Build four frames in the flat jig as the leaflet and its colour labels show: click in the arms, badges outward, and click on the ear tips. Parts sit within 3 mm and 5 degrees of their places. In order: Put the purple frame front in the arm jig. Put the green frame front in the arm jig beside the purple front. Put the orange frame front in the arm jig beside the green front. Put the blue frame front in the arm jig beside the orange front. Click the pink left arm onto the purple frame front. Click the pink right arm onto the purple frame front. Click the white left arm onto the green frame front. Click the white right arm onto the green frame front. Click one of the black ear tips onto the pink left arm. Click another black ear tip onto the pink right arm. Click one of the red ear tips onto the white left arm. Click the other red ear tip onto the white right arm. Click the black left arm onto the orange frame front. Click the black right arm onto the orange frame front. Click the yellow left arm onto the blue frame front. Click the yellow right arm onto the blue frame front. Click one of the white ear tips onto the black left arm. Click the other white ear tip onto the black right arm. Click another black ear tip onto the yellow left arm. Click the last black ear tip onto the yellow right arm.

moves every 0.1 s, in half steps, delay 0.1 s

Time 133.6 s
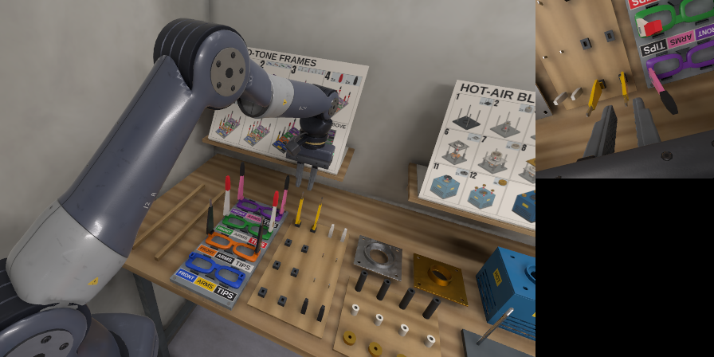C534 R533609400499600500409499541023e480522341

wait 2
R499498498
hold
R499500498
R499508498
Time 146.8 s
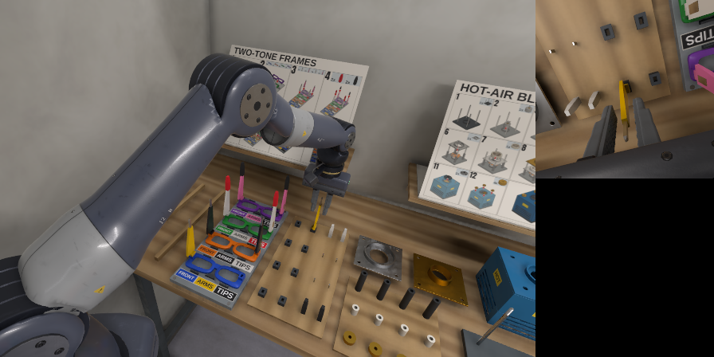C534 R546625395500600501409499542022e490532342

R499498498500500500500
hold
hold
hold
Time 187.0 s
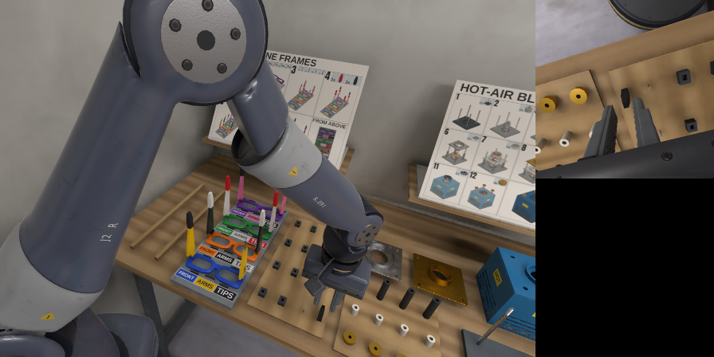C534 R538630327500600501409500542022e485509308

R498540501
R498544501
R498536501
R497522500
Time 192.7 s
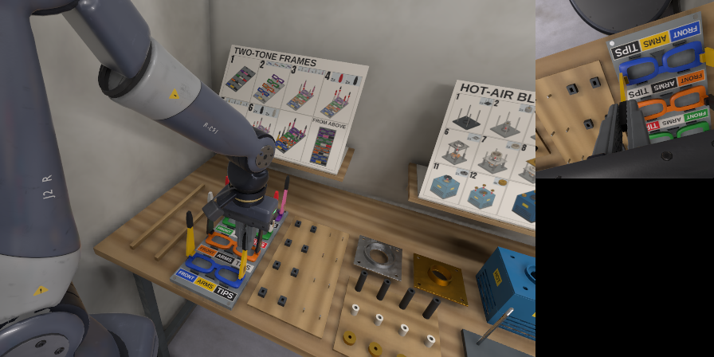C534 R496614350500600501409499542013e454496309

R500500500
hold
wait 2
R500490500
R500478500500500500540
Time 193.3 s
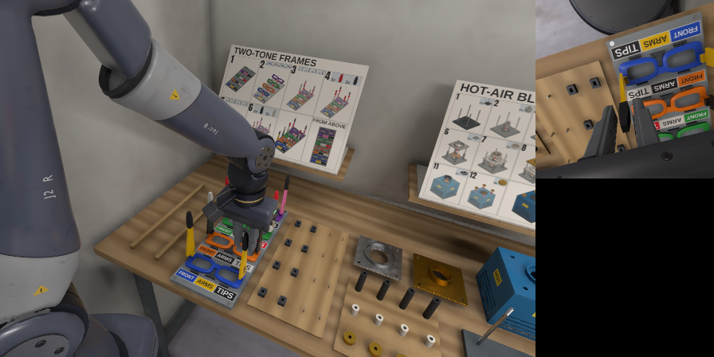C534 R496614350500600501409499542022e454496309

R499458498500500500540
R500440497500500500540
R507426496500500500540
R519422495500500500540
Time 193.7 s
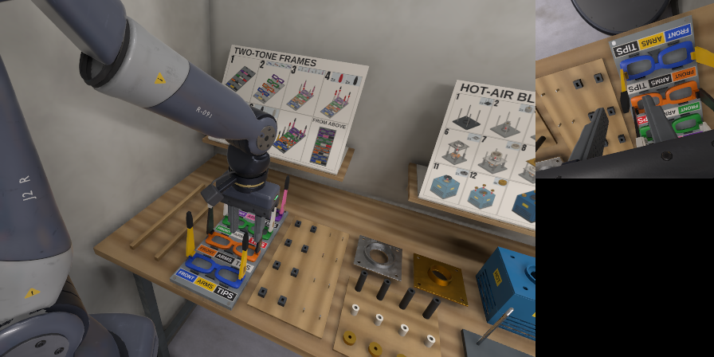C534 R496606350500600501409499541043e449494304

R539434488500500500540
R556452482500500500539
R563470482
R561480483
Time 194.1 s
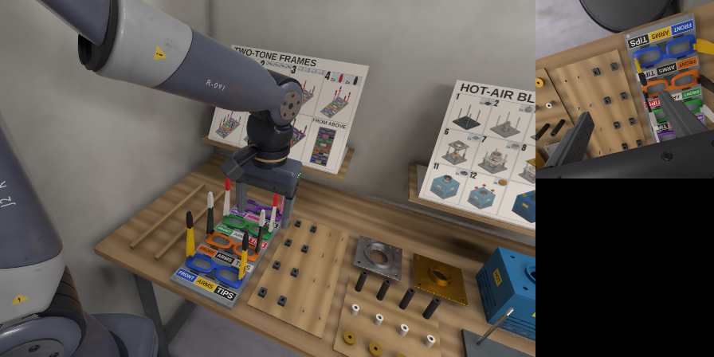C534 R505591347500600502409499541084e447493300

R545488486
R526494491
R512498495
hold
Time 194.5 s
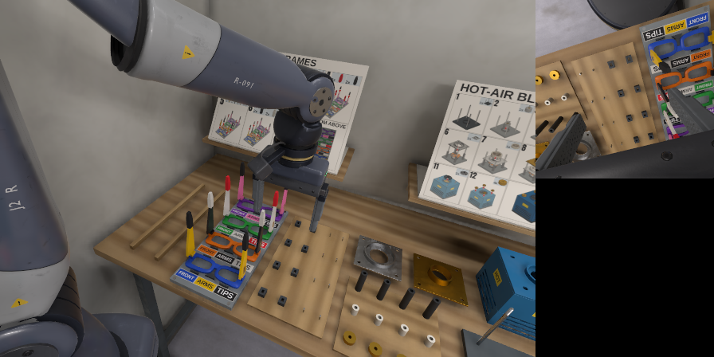C534 R514588344500600501409499541100e451494301

hold
hold
hold
hold
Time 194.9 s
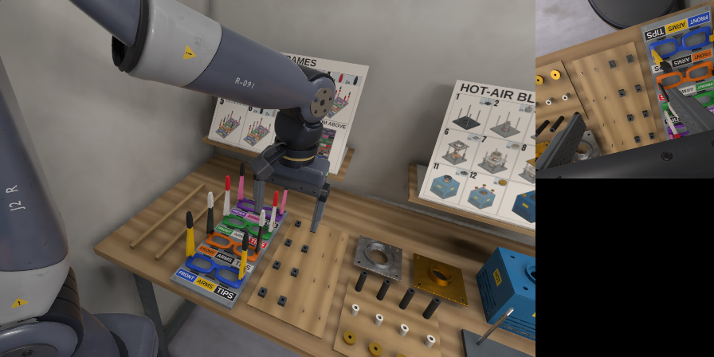C534 R514588344500600501409499541100e451494301

hold
hold
hold
hold
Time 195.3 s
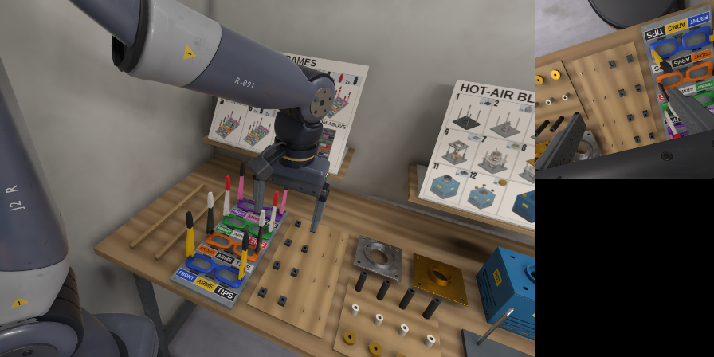C534 R514588344500600501409499541100e451494301

done
